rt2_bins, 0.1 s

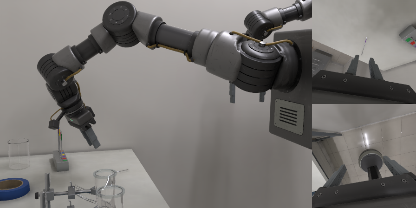R 495 46 1081, 0 0 -100, 0 -100 0, 110. L 426 625 967, 17 -44 -88, 93 37 0, 30. Camera -697 694 1258, 96 -24 -15, -24 -97 0

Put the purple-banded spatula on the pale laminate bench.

1 128 128 128 128 128 128 0 128 128 128 128 128 128 184
